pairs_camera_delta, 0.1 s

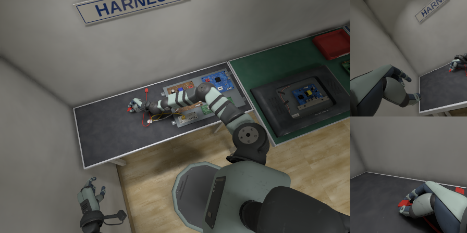R -270 -46 1058, -72 49 48, -34 -86 37, 7, tips 12 24 106, 13 51 107, 6 37 56, -8 35 50. L -277 245 643, -4 -17 98, 62 77 16, 21, tips 13 -16 104, 13 -63 105, 5 -37 62, -8 -34 55. Base. Camera 985, 1 -35 -94

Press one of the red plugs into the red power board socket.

R: position x=+0 y=+0 z=-1 rotation rx=+0.0 ry=+0.2 rz=-0.1 grip=-7 thumb thumb_x=+2 thumb_y=+11 thumb_z=-2 index index_x=+2 index_y=-11 index_z=-3 middle middle_x=+0 middle_y=+0 middle_z=+0 ring ring_x=+0 ring_y=+0 ring_z=+0 | L: position x=+0 y=+0 z=+0 rotation rx=+0.0 ry=+0.1 rz=+0.0 grip=-1 thumb thumb_x=+0 thumb_y=+0 thumb_z=+0 index index_x=+0 index_y=+0 index_z=+0 middle middle_x=+0 middle_y=+0 middle_z=+0 ring ring_x=+0 ring_y=+0 ring_z=+1 | base forward=+0 left=+0 turn_left=+0.0
